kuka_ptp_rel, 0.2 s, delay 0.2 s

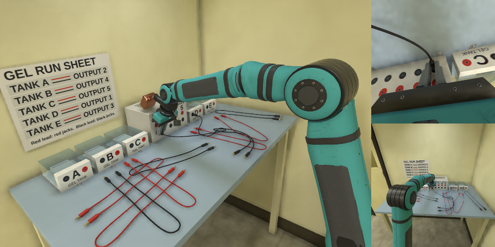R joints 20 14 91 5 48 -10, 846 -275 53, 44 -10 -89, 21 98 0, 11. Camera 258 506 505, 46 -80 -40, -88 -47 -7

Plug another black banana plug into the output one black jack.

PTP_REL {A1 0.00, A2 0.09, A3 -0.10, A4 -0.01, A5 0.04, A6 0.01}
GRIP(0.0)
